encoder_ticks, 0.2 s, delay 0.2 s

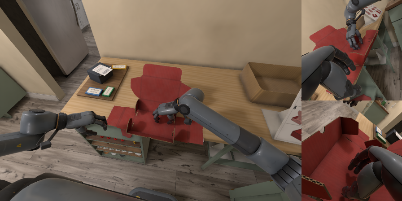R joints 36 36 -53 107 66 -62 -25, 480 23 827, -1 0 -100, 8 100 0, 41, tips 17 18 123, 26 75 125, 6 76 124, -13 40 66. L joints -66 92 13 121 -6 30 61, 340 298 883, 11 -33 -94, -61 72 -33, 34, tips 17 -21 124, 26 -72 124, 6 -72 125, -13 -40 66. Torso joints 658. Base. Head 12 50. Camera 126 16 1409, 63 13 -77, 21 -98 0
2461,2456,1444,3266,2798,1341,1763,41,17,18,123,26,75,125,6,76,124,-13,40,66,1301,3099,2198,3426,1984,2394,2740,34,17,-21,124,26,-72,124,6,-72,125,-13,-40,66,658,0,0,2048,2183,2617

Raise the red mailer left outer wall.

2450,2467,1446,3279,2793,1344,1767,28,17,24,124,26,68,125,6,68,124,-13,41,67,1364,3000,2131,3356,1846,2466,2699,34,17,-21,124,26,-73,125,6,-72,125,-13,-41,66,659,0,0,2048,2183,2617
